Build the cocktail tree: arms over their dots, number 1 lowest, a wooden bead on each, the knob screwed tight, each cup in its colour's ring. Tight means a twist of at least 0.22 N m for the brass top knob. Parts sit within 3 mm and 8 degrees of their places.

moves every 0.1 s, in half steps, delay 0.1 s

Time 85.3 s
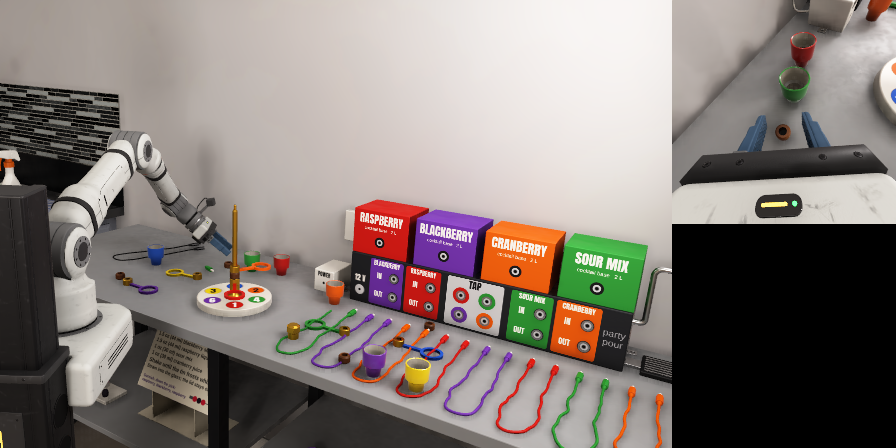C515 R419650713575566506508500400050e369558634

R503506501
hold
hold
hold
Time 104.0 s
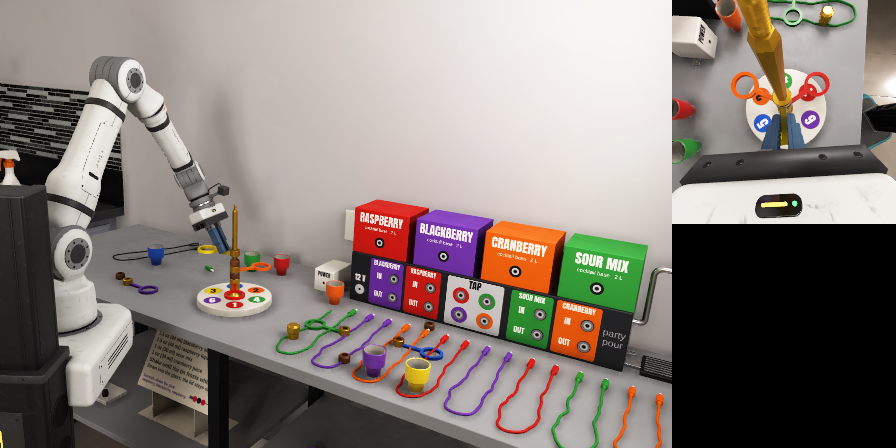C515 R428628644545588484466500406009e378511591

R500508500
hold
R500500500
hold
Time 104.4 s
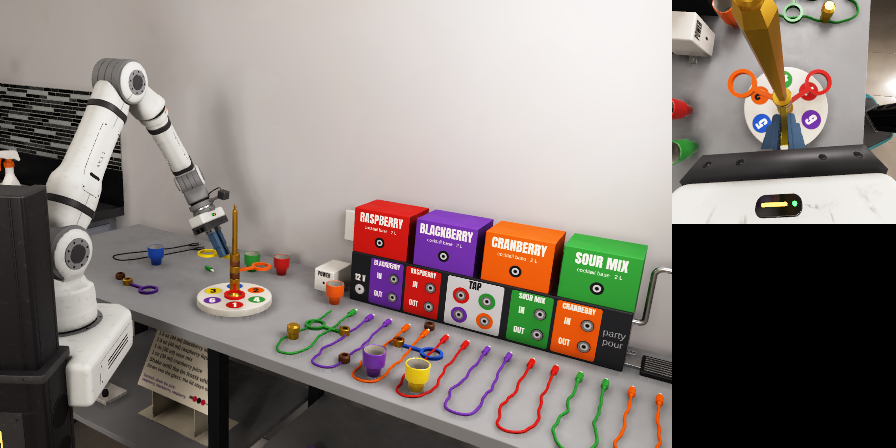C515 R428630644545588484466500406009e379512592

hold
R500500500500500500517
hold
hold
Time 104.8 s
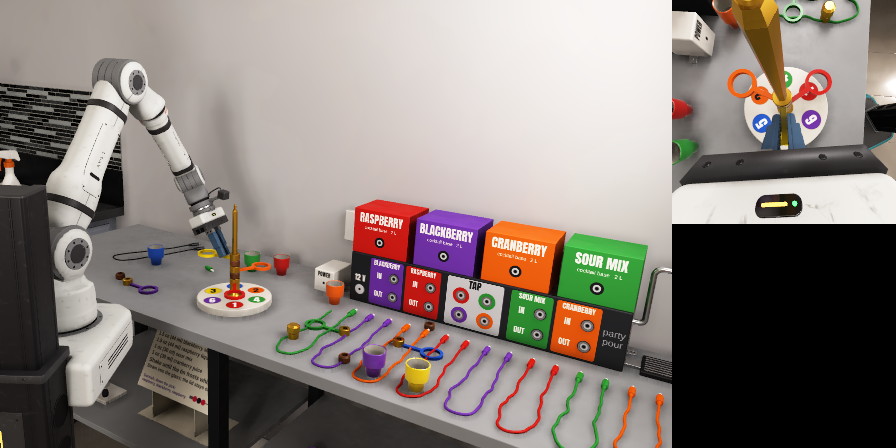C515 R428630644545588484466500406009e379512592

hold
hold
hold
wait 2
R494488500
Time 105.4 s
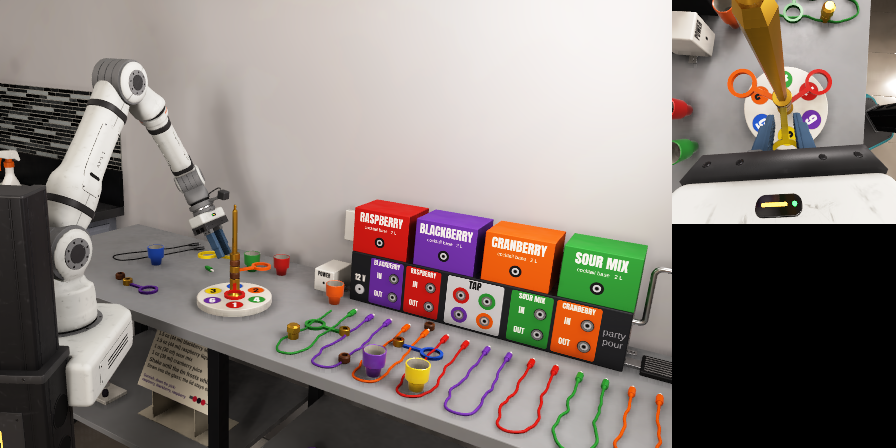C515 R428630644545588484466500406026e379512592

R485476505499500498500
R462464513499500496500
R438464523498500494524
R410478533496502489500
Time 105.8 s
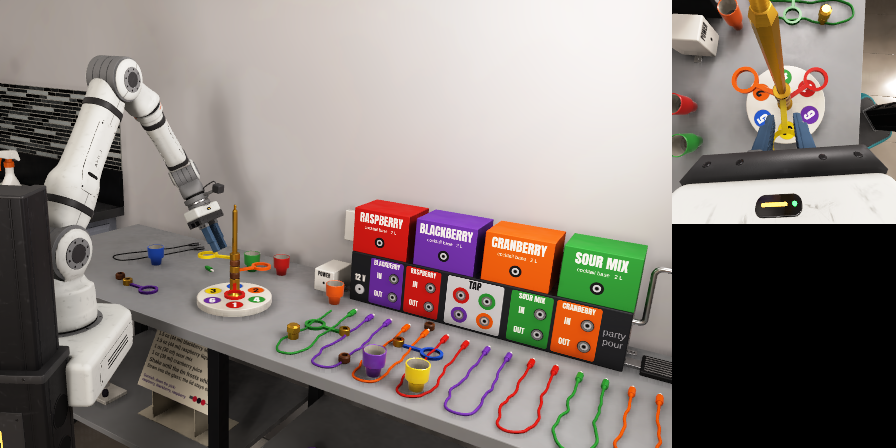C515 R423625646547587483466500406026e376511591

R389498540494502483500
R378518546492502482500
R378530546492502482500
R380540546493504486500
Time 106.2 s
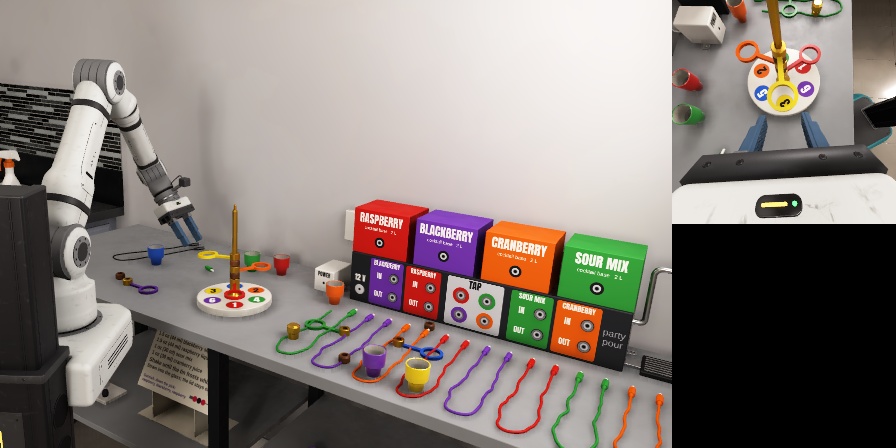C515 R401625654556580479465500406050e365513597

R380544544495504487500
R380546546497504491500
R380548546497504492500
R380550546499506498500
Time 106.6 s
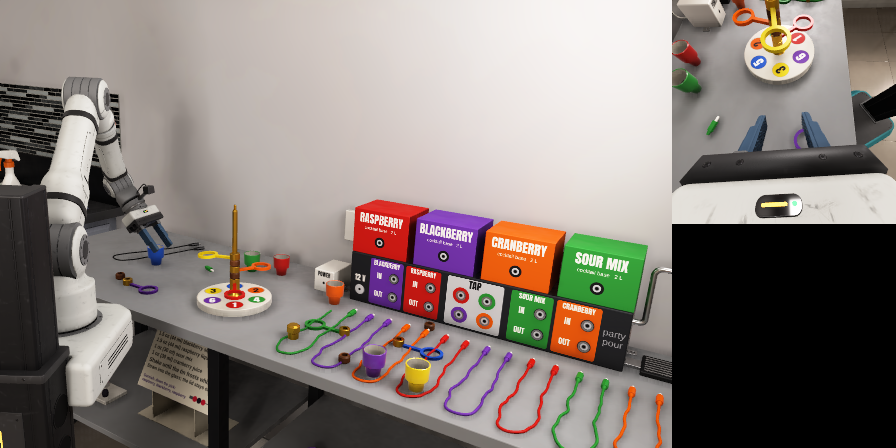C515 R376634663562574475462501407050e352524610

R382554543500506500500
R389552540501504502500
R400548537501504504500
R426538530
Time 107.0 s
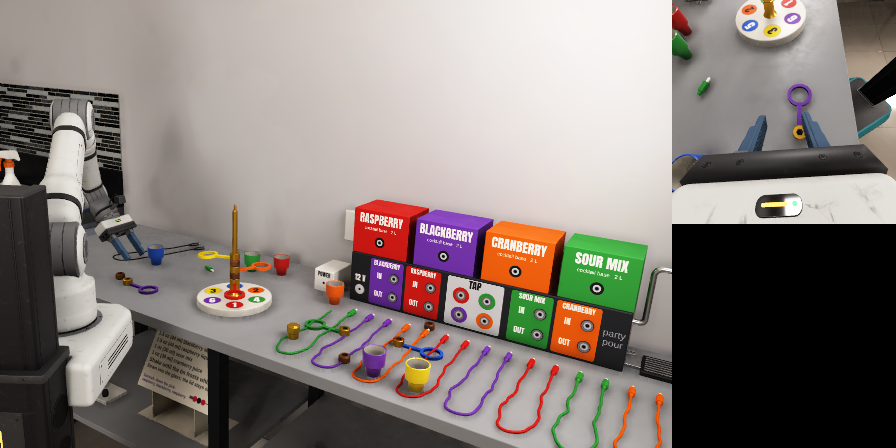C515 R353645672562573473459501409050e338538620

R448530520501502502500
R470520510501502502500
R481514507
R493510505
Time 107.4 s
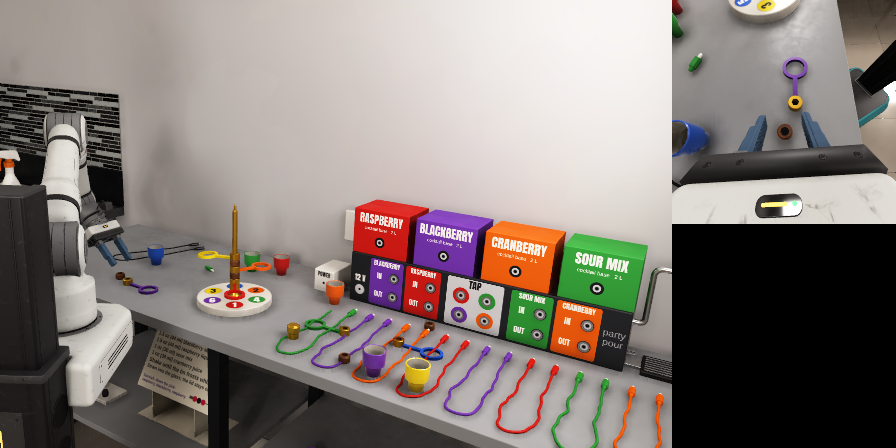C515 R343650675561574472457500409050e332546624

R496508501
hold
hold
hold
hold
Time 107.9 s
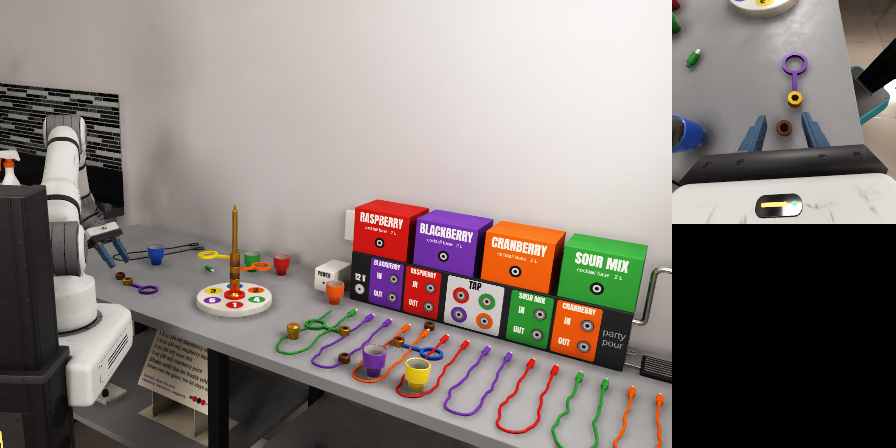C515 R342651676560575472458500409050e331548625

hold
R501510502
R501522502498500501491
R503536501
R503540501
